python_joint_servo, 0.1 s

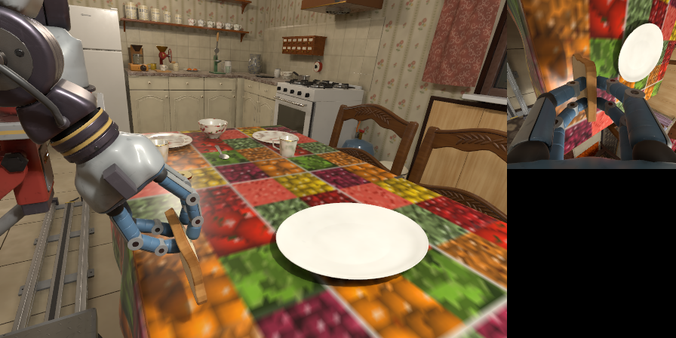R joints 85 43 138 -84 -33 -1, 380 -353 145, 55 0 -84, 84 1 55, 7, tips 18 -12 147, 18 11 146, -18 11 146, -18 -12 146. Torso joints 529. Base. Camera 311 -680 369, 44 81 -37, 89 -45 6
arm.servo_j([1.481, 0.751, 2.401, -1.470, -0.581, -0.026])
arm.gripper.move(0.007)
arm.move_thumb(0.018, -0.012, 0.147)
arm.move_index(0.018, 0.011, 0.146)
arm.move_middle(-0.018, 0.011, 0.146)
arm.move_ring(-0.018, -0.012, 0.146)
torso.move(0.529)
base.move(0.000, 0.000, 0.000)

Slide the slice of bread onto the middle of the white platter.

arm.servo_j([1.480, 0.750, 2.403, -1.465, -0.581, -0.031])
arm.gripper.move(0.006)
arm.move_thumb(0.018, -0.012, 0.146)
arm.move_middle(-0.018, 0.010, 0.146)
arm.move_ring(-0.018, -0.011, 0.146)
base.move(0.000, -0.017, 0.000)
